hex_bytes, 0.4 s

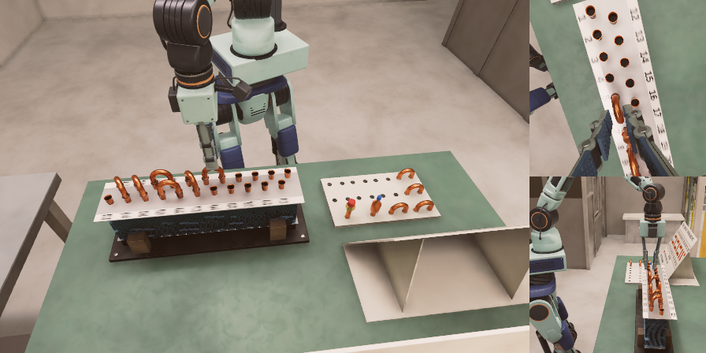R -120 463 492, 1 100 0, 10 0 -99, 21. Base. Camera 713, -1 73 68, 100 1 0

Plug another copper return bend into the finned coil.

B208317BE800800800CE8800800800
